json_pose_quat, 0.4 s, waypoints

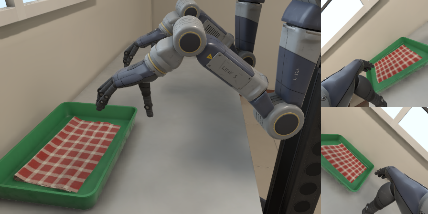R 458 -101 211, 16 1 -99, 99 -1 16, 96, tips 15 -12 123, 21 106 124, 4 106 125, -13 107 121, -28 104 102. L 485 197 213, 16 -3 -99, -97 17 -17, 96, tips 15 12 123, 21 -106 124, 4 -106 125, -13 -107 122, -28 -104 102. Base. Camera 406 799 531, -1 -88 -47, -100 1 0
{"right": {"position": [0.458, -0.101, 0.211], "rotation": [0.054, 0.708, 0.702, 0.059], "gripper": 0.096, "thumb": [0.015, -0.012, 0.123], "index": [0.021, 0.106, 0.124], "middle": [0.004, 0.106, 0.125], "ring": [-0.013, 0.107, 0.121], "little": [-0.028, 0.104, 0.102]}, "left": {"position": [0.485, 0.197, 0.213], "rotation": [0.052, -0.642, 0.762, -0.065], "gripper": 0.096, "thumb": [0.015, 0.012, 0.123], "index": [0.021, -0.106, 0.124], "middle": [0.004, -0.106, 0.125], "ring": [-0.013, -0.107, 0.122], "little": [-0.028, -0.104, 0.102]}, "base": [0.000, 0.000, 0.000]}

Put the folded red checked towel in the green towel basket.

{"right": {"position": [0.436, -0.118, 0.212], "rotation": [0.059, 0.699, 0.710, 0.063], "index": [0.021, 0.106, 0.125], "middle": [0.004, 0.107, 0.125], "ring": [-0.012, 0.106, 0.121], "little": [-0.028, 0.104, 0.103]}, "left": {"position": [0.456, 0.193, 0.215], "rotation": [0.057, -0.646, 0.758, -0.069], "index": [0.021, -0.106, 0.125], "little": [-0.028, -0.104, 0.103]}}
